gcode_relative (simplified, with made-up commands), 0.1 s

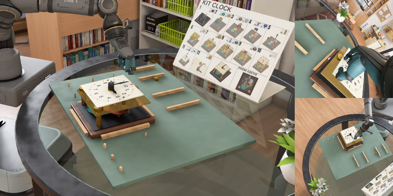R 606 -72 129, 0 0 -100, 76 -65 0, 16, tips 14 19 90, 14 59 92, 6 37 62. Base. Camera 1010 -1084 649, -27 83 -49, 95 33 3

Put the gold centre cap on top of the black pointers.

G91 G1 X2.3 Y11.1 Z-3.2 A0.4 B0.1 C3.7 S16.2
